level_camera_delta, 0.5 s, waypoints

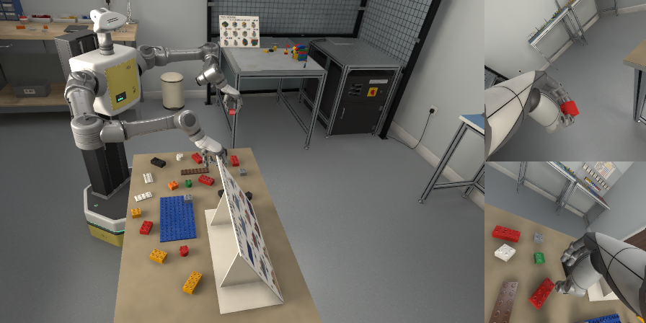R -65 784 1025, 0 100 0, 98 0 -20, 43, tips 14 21 134, 25 80 135, 7 80 135, -11 43 71. L 0 787 1540, 0 100 0, -100 0 -2, 25, tips 15 -30 134, 26 -71 135, 7 -71 135, -11 -47 60. Base. Camera 884, 4 59 80, 100 -7 0

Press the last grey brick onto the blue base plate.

R568517553499569500500t500500500i500500500m500500500r500500500 L500500500500500500486t504459482i497523492m499521491r500501500 B500500500
